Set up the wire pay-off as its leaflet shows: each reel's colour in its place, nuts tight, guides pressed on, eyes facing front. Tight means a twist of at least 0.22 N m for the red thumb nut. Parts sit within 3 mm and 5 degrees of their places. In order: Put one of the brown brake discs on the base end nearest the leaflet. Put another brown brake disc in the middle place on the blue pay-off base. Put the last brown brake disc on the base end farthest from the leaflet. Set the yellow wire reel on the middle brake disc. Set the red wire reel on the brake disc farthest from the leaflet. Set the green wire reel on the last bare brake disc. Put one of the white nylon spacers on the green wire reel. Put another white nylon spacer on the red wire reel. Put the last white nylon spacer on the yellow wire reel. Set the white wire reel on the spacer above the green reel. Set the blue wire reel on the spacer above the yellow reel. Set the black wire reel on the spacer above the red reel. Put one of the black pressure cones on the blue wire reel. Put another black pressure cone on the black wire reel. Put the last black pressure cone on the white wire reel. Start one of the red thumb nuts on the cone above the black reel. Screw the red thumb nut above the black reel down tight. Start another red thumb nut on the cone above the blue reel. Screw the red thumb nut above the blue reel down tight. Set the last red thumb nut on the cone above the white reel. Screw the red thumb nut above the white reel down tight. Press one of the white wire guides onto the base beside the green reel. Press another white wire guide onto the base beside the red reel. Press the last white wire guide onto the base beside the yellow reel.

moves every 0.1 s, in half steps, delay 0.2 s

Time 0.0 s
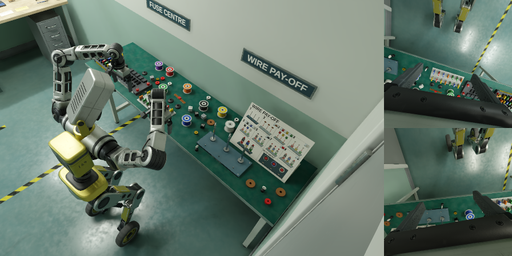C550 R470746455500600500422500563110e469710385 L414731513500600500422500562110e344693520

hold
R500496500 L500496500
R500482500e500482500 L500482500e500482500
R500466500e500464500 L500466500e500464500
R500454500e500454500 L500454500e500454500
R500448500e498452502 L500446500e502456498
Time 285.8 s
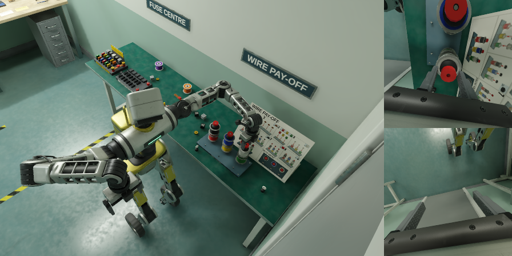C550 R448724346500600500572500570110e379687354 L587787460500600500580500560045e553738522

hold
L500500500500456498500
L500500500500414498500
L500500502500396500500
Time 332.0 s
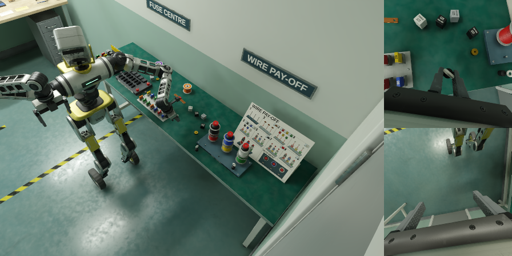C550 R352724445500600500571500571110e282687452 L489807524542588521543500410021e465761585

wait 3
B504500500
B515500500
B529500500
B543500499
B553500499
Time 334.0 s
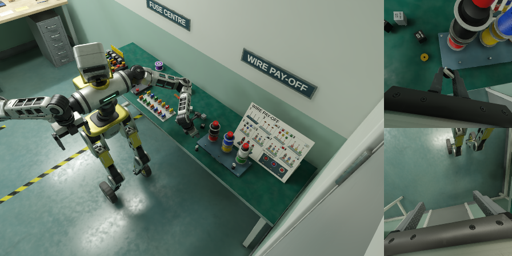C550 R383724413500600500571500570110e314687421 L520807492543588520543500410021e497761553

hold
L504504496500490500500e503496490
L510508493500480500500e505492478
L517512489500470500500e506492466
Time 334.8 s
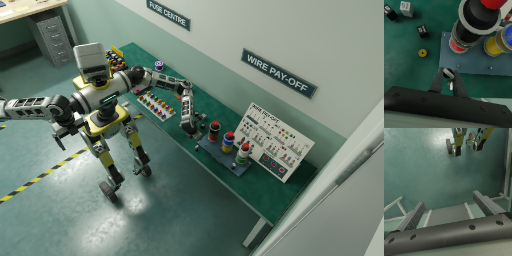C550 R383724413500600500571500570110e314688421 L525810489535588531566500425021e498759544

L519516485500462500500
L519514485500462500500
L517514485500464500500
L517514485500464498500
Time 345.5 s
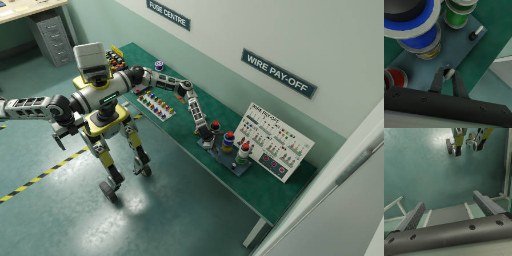C550 R383724413500600500571500570110e314687421 L550818468545588487473500404021e499755541

L525518492
L512522497
L504524500
L502522500
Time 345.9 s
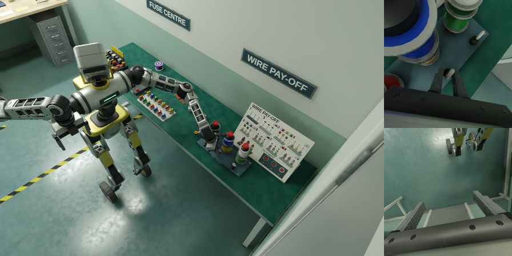C550 R383724413500600500571500570110e314687421 L555821467545588487474500403021e498757537

L500514500
hold
hold
L496512502
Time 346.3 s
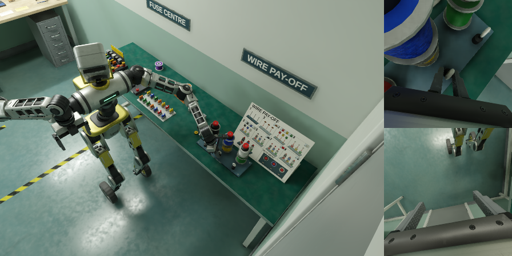C550 R383724413500600500571500570110e314687421 L555824467545588487474500403021e498758536

L494524506
L489530509
L487538511
L485540513
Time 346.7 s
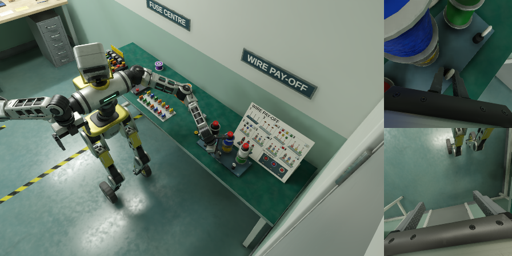C550 R383724413500600500571500570110e314687421 L555825467547587486474499403021e497759537

hold
hold
L491524509505498508500
L494514506
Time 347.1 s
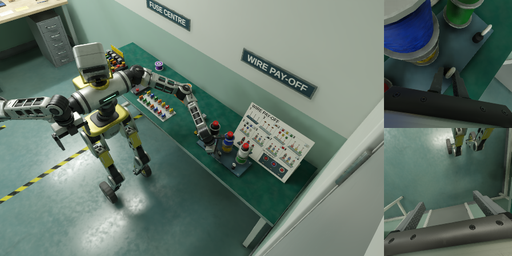C550 R383724413500600500571500570110e314687421 L555826467548586485473499404021e497759537

L496506504
L498500502
L500498500
hold
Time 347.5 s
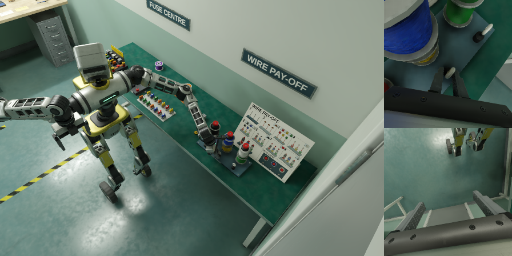C550 R383724413500600500571500570110e314688421 L555826467546588487474499404021e497759536

hold
L500500502
L498502502500498500515
hold
L500502502502500500500
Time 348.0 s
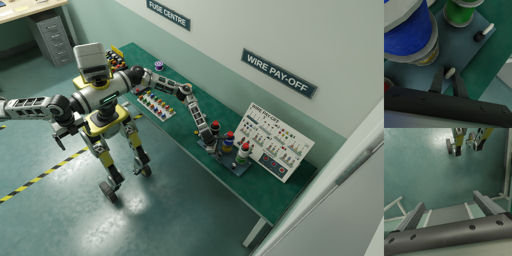C550 R383724413500600500571500570110e314687421 L555826467545588487474500403021e497759536

hold
L500498500
L494478502
L486452503
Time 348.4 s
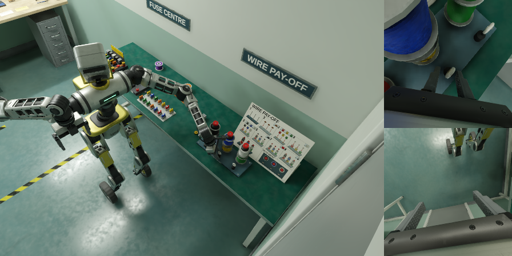C550 R383724413500600500571500570110e314687421 L554826467545588488474500403036e497759536

L478426501498496498500
L474416492498492496524
L473428476499484492500e507470488
L472448460499474486500
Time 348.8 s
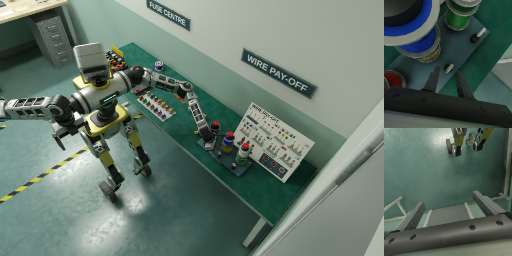C550 R383724413500600500571500570110e314687421 L550812467547587489477500403036e499754540

L473468452499470484500
L475482452499470484500
L475490454501470482500
L473496454501470482500
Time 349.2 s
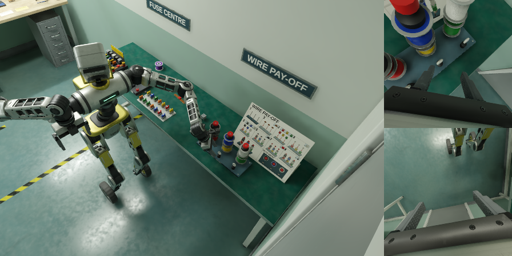C550 R383724413500600500571500570110e314687421 L545804459556583497494500400060e498752530

L473498454501470484500
L475498456503472484500
L478496465503478488500
L485496477503484490500
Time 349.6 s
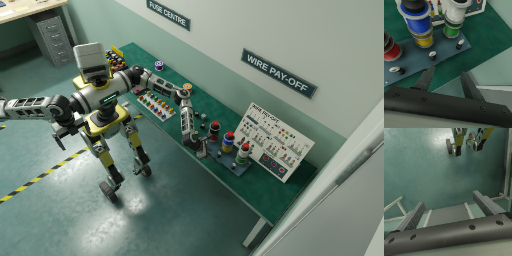C550 R383724413500600500571501570110e314687421 L539803450565575511517500401060e492753512

L493498490e488492473
L498500496500498498500
hold
hold
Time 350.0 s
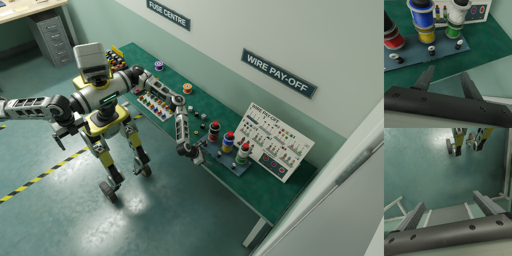C550 R383724413500600500571500570110e314687421 L537802445568570519526500404060e488752505

hold
hold
hold
hold
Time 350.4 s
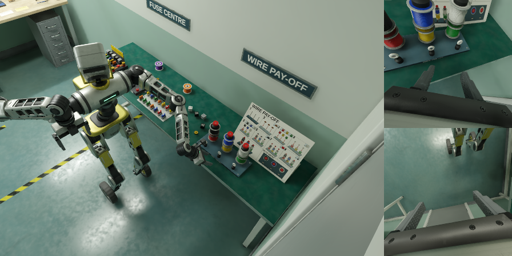C550 R383724413500600500571500570110e314687421 L537803445568571519526500404060e488752506

hold
hold
hold
hold
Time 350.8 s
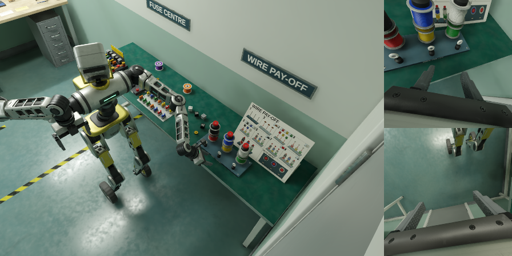C550 R383724413500600500571500570110e314687421 L537803445568571519526500404060e488752506

done
